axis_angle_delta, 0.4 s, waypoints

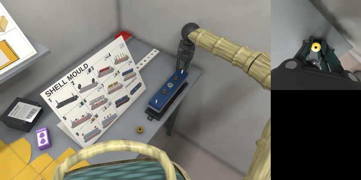R 892 -99 19, -1 0 -100, -4 -100 0, 25. Camera 83 -3 778, 62 13 -78, 20 -98 0

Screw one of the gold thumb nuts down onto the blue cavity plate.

position: -1.7 0.1 10.3; rotation: 0.05 0.01 1.00 4.8; gripper: 1.7
